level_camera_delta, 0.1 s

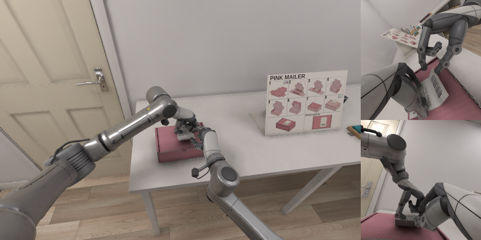R 55 525 485, -44 54 72, 19 -72 66, 7, tips 16 34 135, 17 67 136, 7 47 80, -11 43 71. L 25 567 546, -1 100 6, -96 1 -27, 16, tips 16 -28 122, 17 -74 123, 7 -47 80, -11 -43 71. Base. Camera 645, 0 67 74, 100 0 0

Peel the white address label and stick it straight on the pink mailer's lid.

R502495491500500500499t500500500i500500500m500500499r500500500 L498517500499500501520t498512504i497484505m500500500r500500500 B500500500
